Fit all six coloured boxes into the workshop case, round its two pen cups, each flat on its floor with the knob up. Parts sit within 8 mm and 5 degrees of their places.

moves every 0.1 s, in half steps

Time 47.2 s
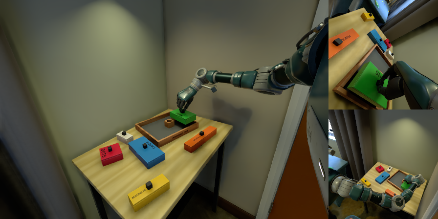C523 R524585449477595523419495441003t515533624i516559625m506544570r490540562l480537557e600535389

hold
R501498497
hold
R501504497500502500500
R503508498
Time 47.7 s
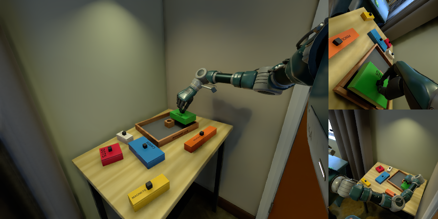C523 R524586450478595523419495442003t515533624i516559625m506544570r490540562l480537557e600535389

R503512498498502501500
R501514497
R498512497
R493508497
R496508498
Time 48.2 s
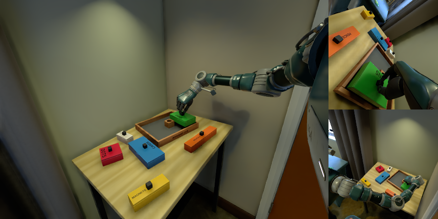C523 R524589450477595523418494443003t515533624i516559625m506544570r490540562l480537557e599536389

R499514496
R502522496
R504528495
R505526497
R505520497
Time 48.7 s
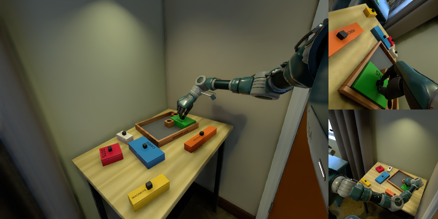C523 R524596450477595523418494443003t515533624i516559625m506544570r490540562l480537557e597539388

R503508498
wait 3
Rt501505499i501495499l500499500
Rt500499500i500499500l500500501
R501496497i500501500l500501500
R501494497t500498500i500501500l500501500
R501482497t500498500i500502500
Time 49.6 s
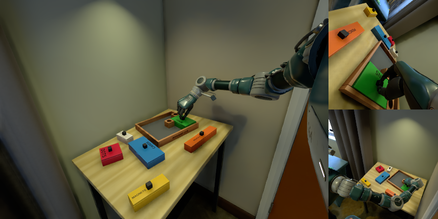C523 R524596450477595523418494443007t515531624i516561626m506544570r490540561l480538557e597539388

R498468494t500497500i500503500
R486454490t500492500i499509500m500500502r500500502l500500501
R469452483502496499500t500492500i499509500
R440464473502494499500m500499503r500500502l500501502
R417482465501492502500m500500502r500500502l500501502
